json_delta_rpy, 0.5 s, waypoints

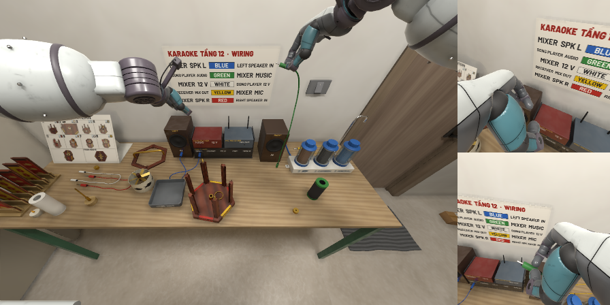R 663 -191 586, 7 41 -91, 98 -18 0, 0, tips 24 43 134, 27 68 137, 9 55 79. L 677 175 432, 36 -44 -82, -76 -65 1, 15, tips 24 -33 133, 26 -83 135, 9 -55 93. Base. Head 0 45. Camera 121 0 743, 71 0 -71, 0 -100 0

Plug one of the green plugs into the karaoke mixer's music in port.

{"right": {"position": {"x": -0.1, "y": 0.0, "z": 0.1}, "thumb": {"thumb_x": 4.2, "thumb_y": 16.4, "thumb_z": -9.1}, "index": {"index_x": 3.8, "index_y": -15.7, "index_z": -10.1}, "middle": {"middle_x": 0.0, "middle_y": 0.0, "middle_z": 0.4}}, "left": {"thumb": {"thumb_x": 0.3, "thumb_y": 0.4, "thumb_z": -0.5}, "index": {"index_x": 0.3, "index_y": 0.2, "index_z": -0.2}, "middle": {"middle_x": 0.0, "middle_y": -0.1, "middle_z": -0.3}}, "head": {"pan": -0.1, "tilt": 0.0}}
